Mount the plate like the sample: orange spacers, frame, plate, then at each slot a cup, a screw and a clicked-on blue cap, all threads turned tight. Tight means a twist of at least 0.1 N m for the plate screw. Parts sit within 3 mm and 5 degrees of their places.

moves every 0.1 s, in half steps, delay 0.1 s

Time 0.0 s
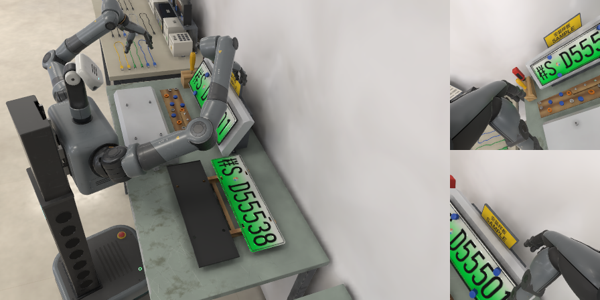C544 R524716575500600499583500556096t517487622i529606624m506607625r482607621e501704480 L421723646500600500417500444096t517513622i529394623m506393625r482393621e335735618

hold
R500496500 L500496500
R500486500e500486500 L500486500e500486500
R500472500e500472500 L500472500e500472500
R500460498e500460500 L500458498e500460500
R498450498e498456502 L498450498e502452500
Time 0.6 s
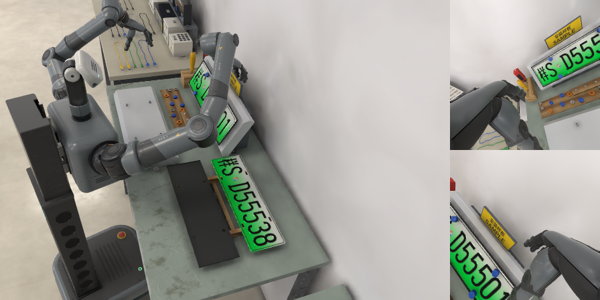C544 R525712575500600499583501556096t517487622i529606624m506607625r482607621e501700480 L421719646500600500417500444096t517513622i529394623m506393625r482393621e335732618

R498450500e498456502 L498450500e502452500
R500456500e500458502 L500456500e500458500
R500458500e500458500 L502458500e500458500
R500460500e500460500 L500462500e500462500
R500460500e500460500 L500462498e500462500
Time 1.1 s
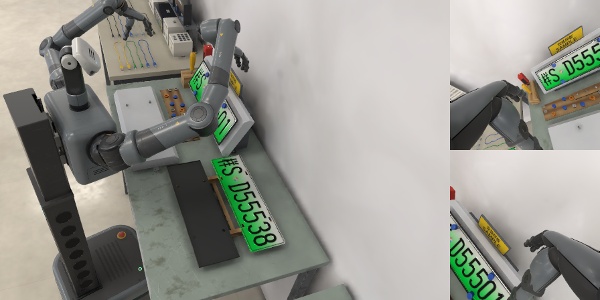C544 R524700575500600499583501556096t517487622i529606624m506607625r482607621e501689480 L421707646500600500417500444096t517513622i529394623m506393625r482393621e335719618

R500460500e500460500 L500460498e500460500
R500462500e500460498 L500460500e500460500
R500462500e500460498 L500460500e500462500
R500458500e500460500 L500460500e500460500
R500460500e500460500 L500462500e498460500
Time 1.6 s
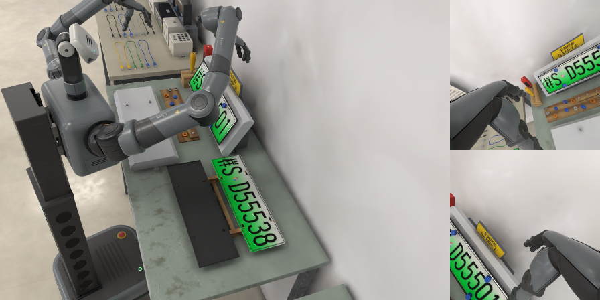C544 R525688575500600499583500556096t517487622i529606624m506607625r482607621e501678480 L421695646500600500417500444096t517513622i529394623m506393625r482393621e335708618

R500464498e502462498 L500464500e498462500
R500470498e504464496 L500470500e498470500
R500482500e502478496 L500482500e498482500
R500496500
L500500500
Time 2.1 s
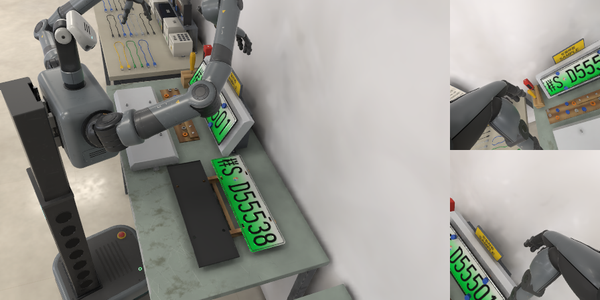C544 R524681575500600499583500556096t517487622i529606624m506607625r482607621e501668480 L421688646500600500417500444096t517513622i529394623m506393625r482393621e335700618

L500498500
hold
hold
hold
R498500502502500502500
R496500506506502504500
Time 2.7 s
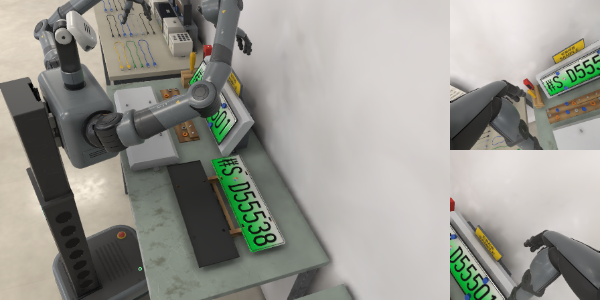C544 R524681575500600500583500556096t517487622i529606624m506607625r482607621e501668480 L421688646500600500417500444096t517513622i529394623m506393625r482393621e335700618

R493500510510504509500
R489500511513506511500e502502492
R485500515519506515500e503500488
R481498517523508519500e505506488
R479496521525510526500e505508488
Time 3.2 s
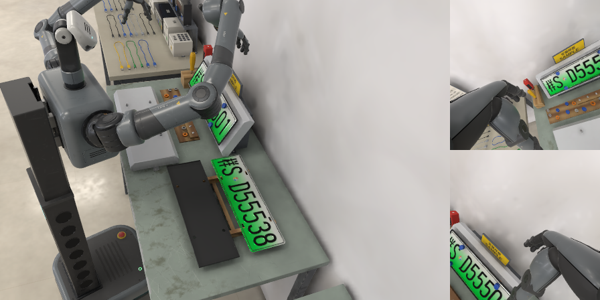C544 R521681579490599513585502552096t517487622i529606623m506607625r482607621e502669479 L421688646500600500417500444096t517513622i529394623m506393625r482393621e335700618

R476492525528512530500e505506488
R474490525532516534500e505508484
R470486524534518540500e505510482
R470480524535520548500e505508480
R470472524537522554500e507512482
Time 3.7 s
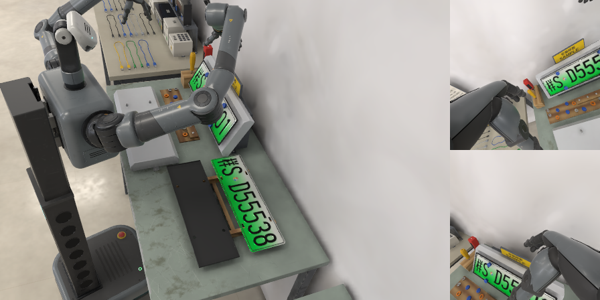C544 R513678587464583543589517542096t517487622i529606623m506607625r482607621e503671475 L421688646500600500417500444096t517513622i529394623m506393625r482393621e335700618

R475466521538524560500e507514478
R477460519538526566500e507516476
R485452515536528574500e505512476
R491446512535530582500e505514476
R504442504535532590500e506516474
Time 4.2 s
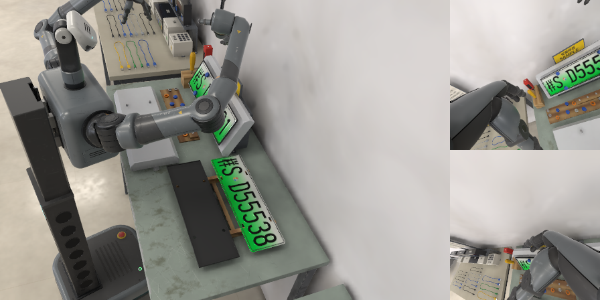C544 R507665593443532576576556533096t517487622i529606623m506607625r482607621e505674469 L421688646500600500417500444096t517513622i529394623m506393625r482393621e335700618

R514440499534532598500e504512470
R528440494532532606500e504514470
R537440490531530616500e504518472
R541442488533526624500e503520476
R536450494533518626500e503520482
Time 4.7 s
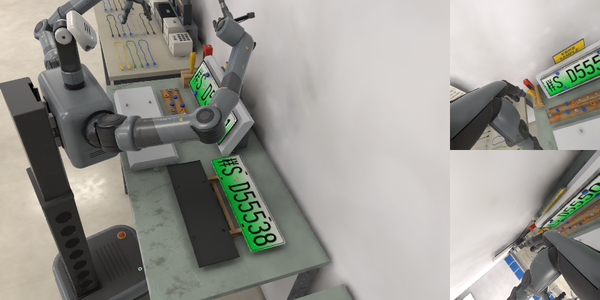C544 R514646593477460588509590543096t517487622i529606623m506607625r482607621e505678462 L421688646500600500417500444096t517513622i529394623m506393625r482393621e335700618

R524460503531508618500e506524500
R509474517528502608500e507528514
R498490528524500602500e507528522
R496514536516502597500e504524528
R500536536506506595500
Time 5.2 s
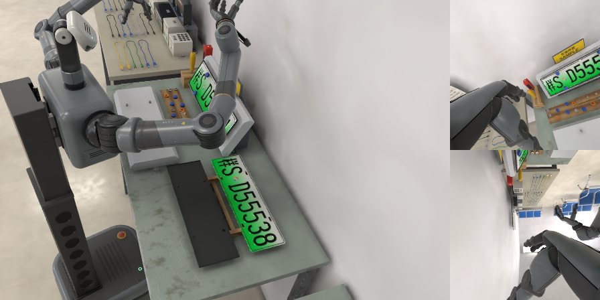C544 R521638596539446575436542564096t517487622i529606623m506607625r482607621e507684462 L421688646500600500417500444096t517513622i529394623m506393625r482393621e335700618

R508554529497512592500
R519560513489520585500e501510514
R531564492481530575500e502506504
R532566470472534562500e500496492
R523566451465534554500e497482484
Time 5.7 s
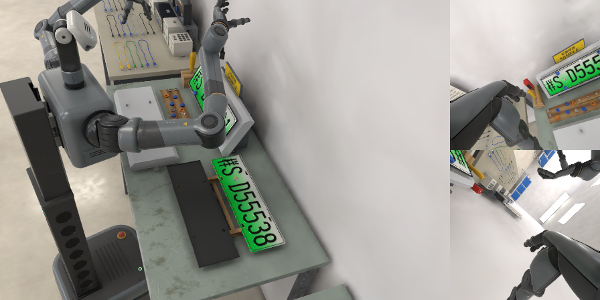C544 R528656599577499564436493577096t517487622i529606623m506607625r482607621e508688467 L421688646500600500417500444096t517513622i529394623m506393625r482393621e335700618

R510574440459534548500e497482482
R494578432453530543500e497482484
R483584423449528541500e497482484
R473580418449528541500e495476488
R469566420455536547500e496478502
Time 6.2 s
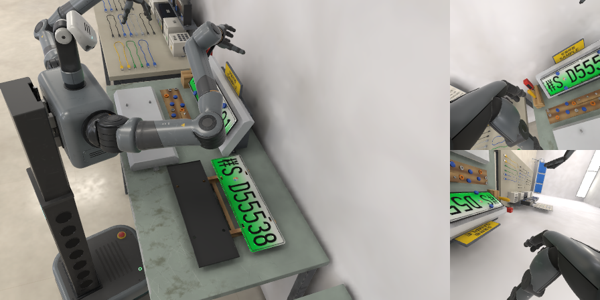C544 R527679579580552529462506592096t517487622i529606623m506607625r482607621e507684462 L421688646500600500417500444096t517513622i529394623m506393625r482393621e335700618

R476542438473550554500e497482514
R488516469493560554500e496480526
R500500494507562547500e496482530
R506492508516558539500
R507488512518556533500
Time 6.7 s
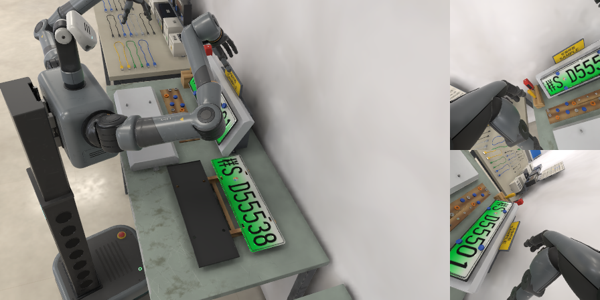C544 R522688568550586490505508600096t517487622i529606623m506607625r482607621e506679466 L421688646500600500417500444096t517513622i529394623m506393625r482393621e335700618

R507486512518554529500e494484526
R507486512517550525500e493482520
R505486512517548523500
R505488512515544521500
R507490512515540517500
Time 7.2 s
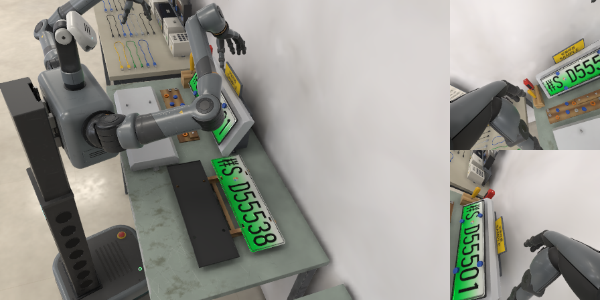C544 R523685570523596487547500588096t517487622i529606623m506607625r482607621e505676473 L421688646500600500417500444096t517513622i529394623m506393625r482393621e335700618

R507490510513538515500
R506490508511534515500e495490516
R504490508511530513500e495488512
R504492506510526509500e496490508
R502494504508520506500
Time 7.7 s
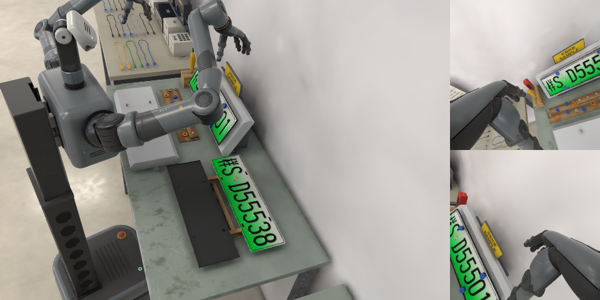C544 R524682574505600495576500566096t517487622i529606623m506607625r482607621e503674477 L421688646500600500417500444096t517513622i529394623m506393625r482393621e335700618

R502494504506516506500
R502496504506512506500
R502498502504508502500
R502498500502504500500
hold
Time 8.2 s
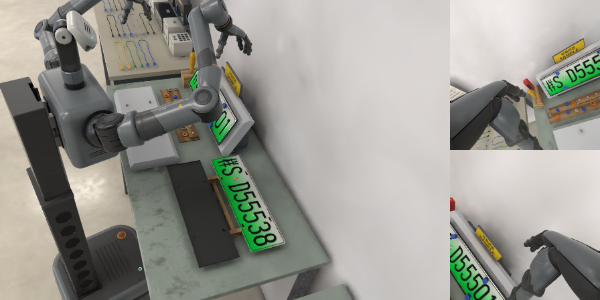C544 R525681575500600500583500556096t517487622i529606623m506607625r482607621e503673479 L421688646500600500417500444096t517513622i529394623m506393625r482393621e335700618

hold
hold
B498500497
B489500487
B475501470
R495496490 L496496492 B461502452
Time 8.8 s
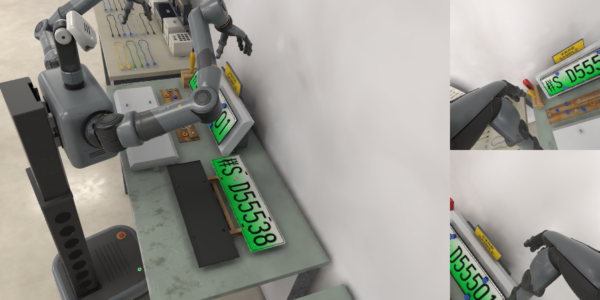C544 R525681574500600500583500555096t517487622i529606623m506607625r482607621e501673477 L422688646500600500417500444096t517513622i529394623m506393625r482393621e335700618

B450503440
R491492483 B444503435
L494496494 B443503434
R498500504 B446503437
B453503446
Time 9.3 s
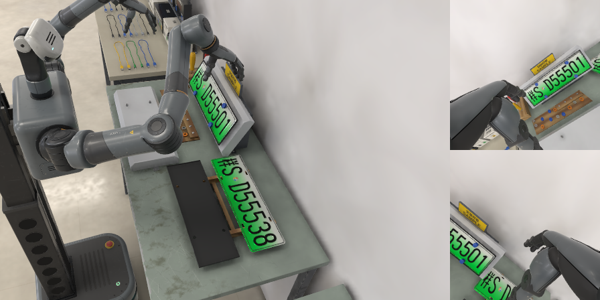C544 R514681527500600500594500535096t517487622i529606623m506607625r482607621e471673440 L429687620500600500407500464096t517513622i529394623m506393625r482393621e339699614

B465502460
R506502504 B479501477
R508504506 L506502504
R509506511 L508506508
hold
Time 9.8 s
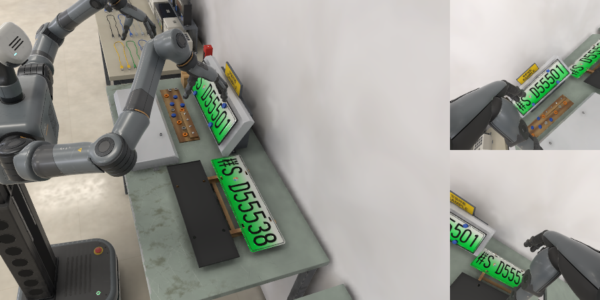C544 R501680502500600500597500523096t517487622i529606623m506607625r482607621e448673421 L430687605500600501403500477096t517513622i529394623m506393625r482393621e340699611

L502502504
hold
R492494494500500500500
hold
hold
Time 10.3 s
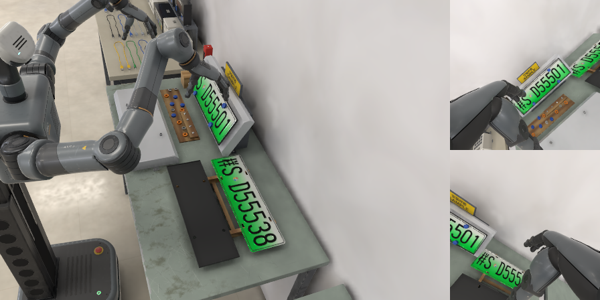C544 R502681504500600500597500523096t517487622i529606623m506607625r482607621e449673422 L430688606500600500403500476096t517513622i529394623m506393625r482393621e340700611

hold
hold
hold
Lm500510501r500504501
Lm500534493r502523499
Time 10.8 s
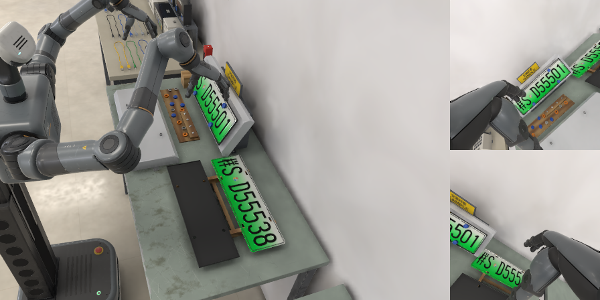C544 R503681504500600499597501523096t517487622i529606623m506607625r482607621e449673422 L431688606500600500403500476096t517513622i529394623m506393625r482393621e340700611

Li500501500m500555472r505557482
Lm500549458r504559457
Lm500526463r502538452
Lm500508480
Lm500503492r500502488
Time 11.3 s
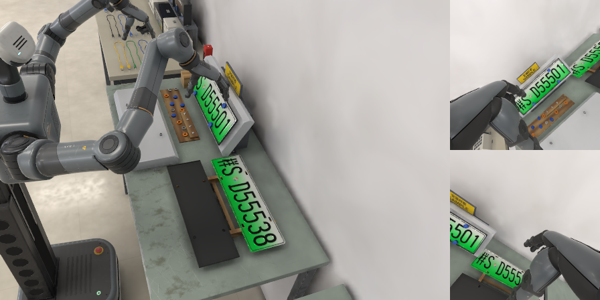C544 R503681504500600499597501523096t517487622i529606623m506607625r482607621e449673422 L431688606500600500403500476072t517513622i529395624m506452591r487456591e340700611

Lm500501495r500501494
L502502500500502500500t500496501i499509501m500500496r500499495
L510510501500508500500t500491502i499514502
L520520503500516500500t500490501i499515497
L532532504500526498500t500488500i499513492
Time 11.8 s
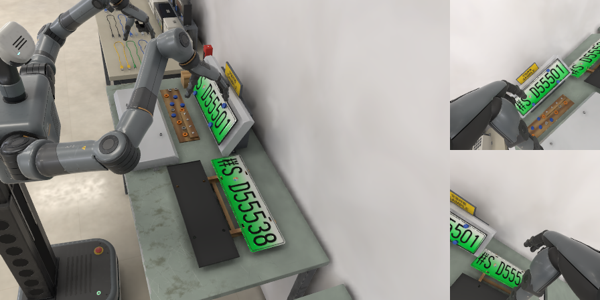C544 R503681504500600499597501523096t517487622i529606623m506607625r482607621e449673422 L431688606500600500403500478065t517511623i528401624m506456575r487460567e340700611

L542542505498534498500t500489495i499512486
L546546507498536498500t500487489i499511488
L546546507500538498500t500488485i499510492
L546546505500538498500t500489488i499510497
L546546505498538498500t500490494i499506499
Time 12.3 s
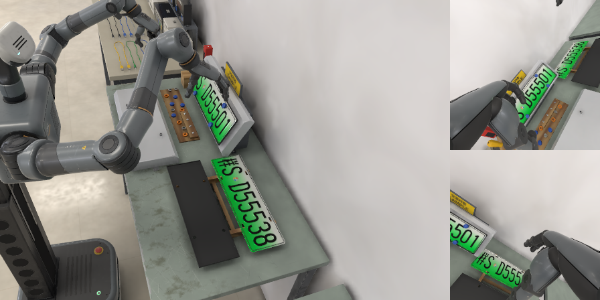C544 R503681504500600499597500523096t517487622i529606623m506607625r482607621e449673422 L443699608501600499400501509031t517488614i527425610m506456575r487459567e343700611

L546546505498538498500t500495500i500501500
L546544507500536498500t501491498i499510496m500500498r500500498
L546544507500536498500t500499499i500501500m500500499r500501500
L546546505500538498500t500498499m500500501
L548550505500538498500t500494498i500504499m500500499r500501500
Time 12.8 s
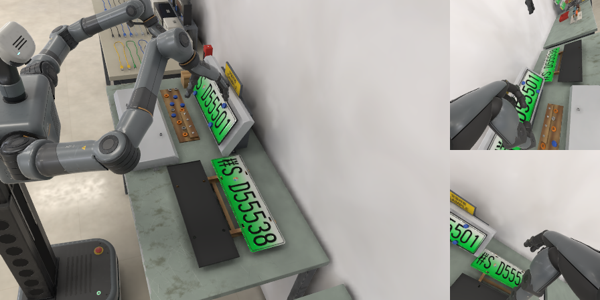C544 R503681504500600499597500523096t517487622i529606623m506607625r482607621e449673422 L455712609501600498410502543014t518476607i526436607m506456574r487460566e354702612

L546558505500536498500t500501501i500498501m500500501r500499500
L544574505500534498500t499501501r500499500
L538590504500530498500m500500501
L528600504500522498500
L518606503500514498500
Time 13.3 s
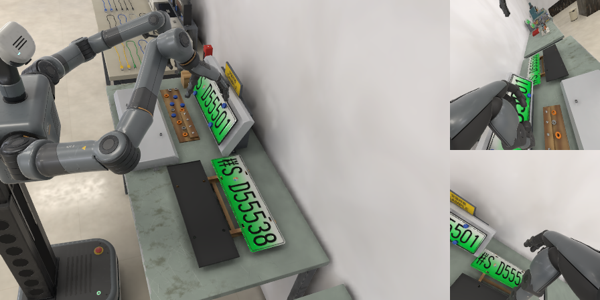C544 R503681504500600499597500523096t517487622i529606623m506607625r482607621e449673422 L467730611502600497429503570016t517476608i526432609m506456575r487459566e371712609

L510606503e500534492
L504606502500502500500t501500500
L502606500
L502608500
L504606500
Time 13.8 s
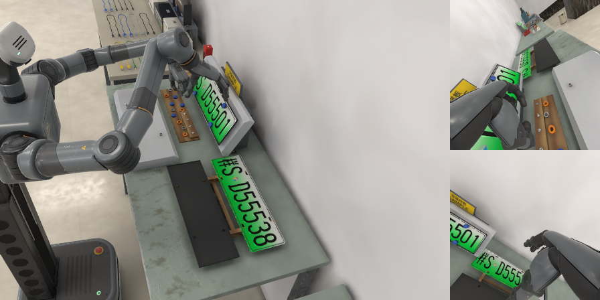C544 R503681504500600499597500523096t517487622i529606623m506607625r482607621e449673422 L470756611502600496434504575016t517476608i526431609m506456575r487459566e373722606

L504604500
L502594500
L502576500
L500550500
L500528500
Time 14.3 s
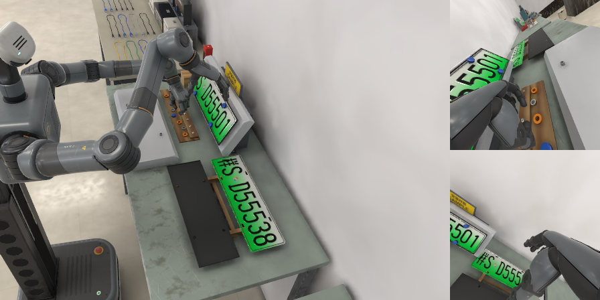C544 R503681504500600499597501523096t517487622i529606623m506607625r482607621e449673422 L471786612501600496434504575016t518476608i526431609m506456575r487459566e375732601

L500512500
hold
hold
hold
hold
L504510496
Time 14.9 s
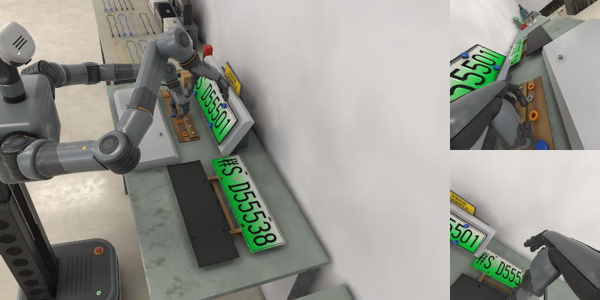C544 R503681504500600499597501523096t517487622i529606623m506607625r482607621e449673422 L471790612502600496434504575016t518476608i526431609m506456575r487459566e376733600

L509522490
L511530487
L509530488
L506524492
L502516496
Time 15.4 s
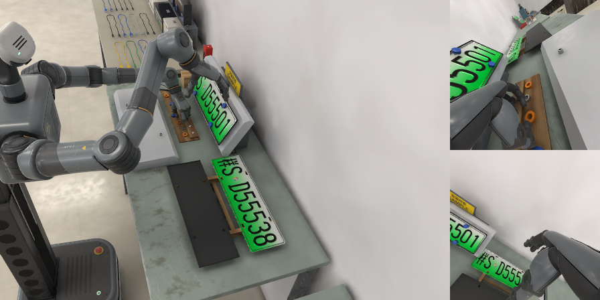C544 R503681504500600499597501523096t517487622i529606623m506607625r482607621e449673422 L473796609502600496434504575016t518476608i526431609m506456575r487459566e378735598

L500512498
L500512500
hold
L500502500
hold
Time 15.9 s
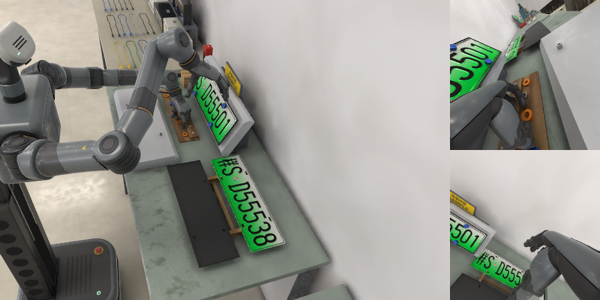C544 R503681504500600499597501523096t517487622i529606623m506607625r482607621e449673422 L474799609502600496434504575016t518476608i526431609m506456575r487459566e380737597

Lt500494500i500506500
Lt500489500i499511500
Lt500498499i500502499m500500499
Li500501500m500500499
Li500502499
Lt500499499i500505498m500500497r500500497
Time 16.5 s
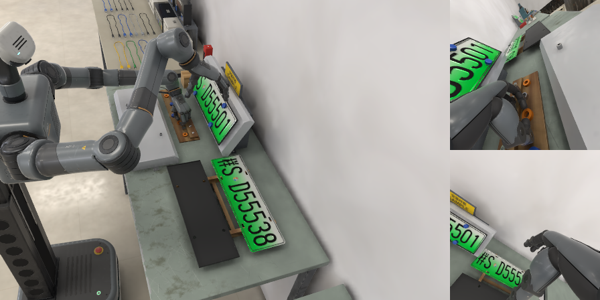C544 R503681504500600499597501523096t517487622i529606623m506607625r482607621e449673422 L474799609502600496434504575009t518472607i525436609m506456574r487459566e380737597

Lt500499501i500502500m500500501r500500501
Lt500498501r500500501
Lt500499500i500501500m500500501r500500501
Lt500497499i500503499m500500497r500500497
Li500503498
